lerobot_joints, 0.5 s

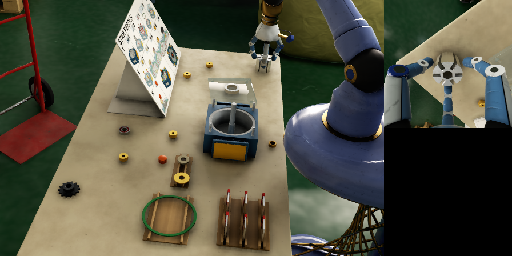R joints 50 56 -8 77 9 48 -101, 383 -459 45, 0 0 -100, 77 64 0, 63, tips 0 -40 147, 34 20 147, -34 20 147. Torso joints 589. Base. Camera 167 1191 980, 22 -76 -61, -95 -31 4
{"j1.pos": 50.0, "j2.pos": 56.2, "j3.pos": -8.1, "j4.pos": 76.6, "j5.pos": 9.1, "j6.pos": 48.1, "j7.pos": -100.6, "grip.pos": 45, "thumb_x.pos": 0.0, "thumb_y.pos": -39.5, "thumb_z.pos": 146.7, "index_x.pos": 34.2, "index_y.pos": 20.0, "index_z.pos": 146.7, "middle_x.pos": -34.3, "middle_y.pos": 20.0, "middle_z.pos": 146.7, "t1.pos": 589.1, "forward.pos": 0.0, "left.pos": 0.0, "turn_left.pos": 0.0}

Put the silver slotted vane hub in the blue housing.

{"j1.pos": 50.0, "j2.pos": 56.1, "j3.pos": -8.1, "j4.pos": 76.6, "j5.pos": 9.1, "j6.pos": 48.1, "j7.pos": -100.5, "grip.pos": 26, "thumb_x.pos": 0.0, "thumb_y.pos": -26.1, "thumb_z.pos": 144.8, "index_x.pos": 21.2, "index_y.pos": 12.4, "index_z.pos": 143.7, "middle_x.pos": -20.7, "middle_y.pos": 12.3, "middle_z.pos": 143.8, "t1.pos": 589.1, "forward.pos": 0.0, "left.pos": 0.0, "turn_left.pos": 0.0}
